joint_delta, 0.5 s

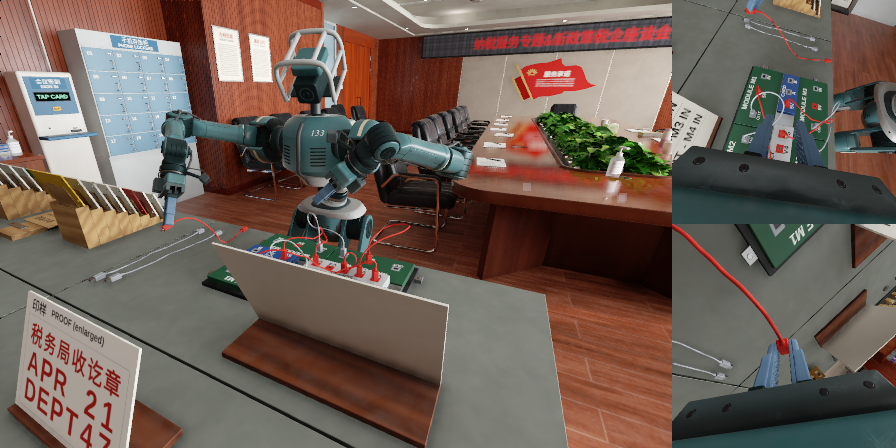R joints 109 42 -110 97 -95 52 -96, 584 -148 186, 49 24 -84, 30 85 42, 15. L joints 84 71 -68 99 -49 83 -59, 430 249 268, 0 -73 -69, -100 0 0, 30. Torso joints 356. Base. Camera 1094 631 512, -82 -42 -38, -46 89 -1

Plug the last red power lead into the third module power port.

R535508555597661538695485 L501500500500500501501500 B500500500
